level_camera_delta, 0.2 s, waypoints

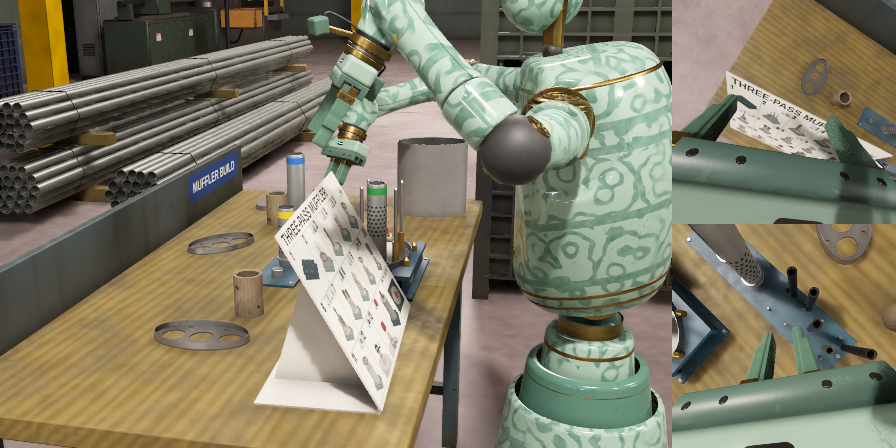R -18 473 1957, -37 87 -33, -66 0 75, 23. L -27 214 1251, -52 85 -4, -8 0 100, 110. Base. Camera 602, 0 28 96, 100 1 0

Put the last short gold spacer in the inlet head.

R488512546500533500500 L500500500 B500500500
